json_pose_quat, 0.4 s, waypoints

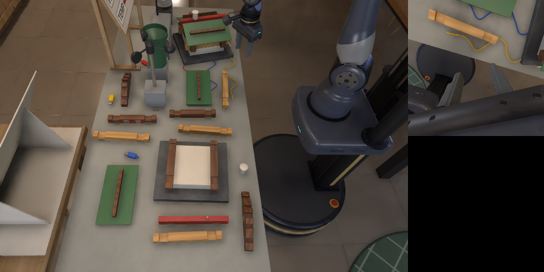R 380 -193 177, -1 0 -100, 56 -83 0, 48. Base. Camera 581 667 839, -5 -57 -82, -100 2 5
{"arm": {"position": [0.380, -0.193, 0.177], "rotation": [0.000, -0.956, -0.294, 0.005], "gripper": 0.048}, "base": [0.000, 0.000, 0.000]}

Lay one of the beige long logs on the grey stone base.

{"arm": {"position": [0.403, -0.183, 0.127], "rotation": [0.000, -0.866, -0.501, 0.002]}}
